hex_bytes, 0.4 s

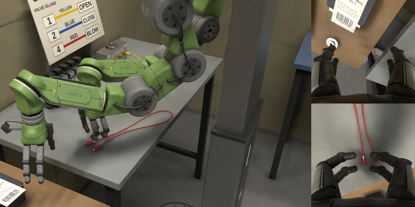R -192 798 1084, 0 100 1, 54 0 -84, 28, tips 19 -22 131, 18 22 131, -18 22 131, -18 -22 131. L -316 731 849, 0 100 0, -2 0 100, 126, tips 18 74 147, 18 -74 147, -18 -74 147, -18 74 147. Base. Camera 836, 2 52 85, 100 -3 0

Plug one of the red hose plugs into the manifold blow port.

7F68008278047F37F4C778008008008008008008008008008008008008008057FF800800800000800800800800800800800800800800800800800800800
